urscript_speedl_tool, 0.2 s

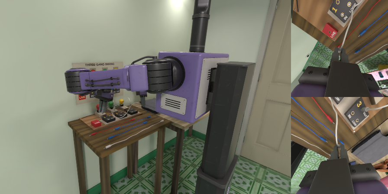R -6 369 1067, 8 98 17, -20 -15 97, 10. L -256 362 890, -18 98 -7, 93 15 -32, 10. Base. Camera 498, 1 29 96, 100 -3 0

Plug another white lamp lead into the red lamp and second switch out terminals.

speedl(in_tool([0.136, 0.051, -0.043, 0.09, 0.48, 0.50]), a=5) # right
rq_move(255) # right
speedl(in_tool([0.142, -0.102, -0.041, -0.06, 0.51, -0.39]), a=5) # left
rq_move(255) # left
set_base([0.000, 0.000, 0.00])
